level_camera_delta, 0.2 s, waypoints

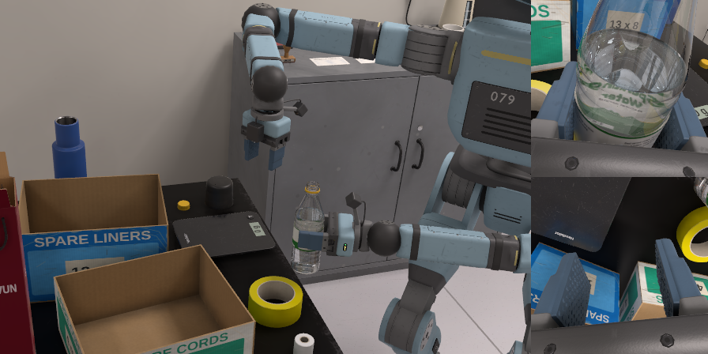R 41 714 1387, -1 100 0, 79 1 -61, 55. L 137 830 1281, -100 0 8, 8 0 100, 57. Camera 966, 3 48 88, 100 -6 0

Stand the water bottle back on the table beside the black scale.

R542471458500496499500 L500499500500500500498
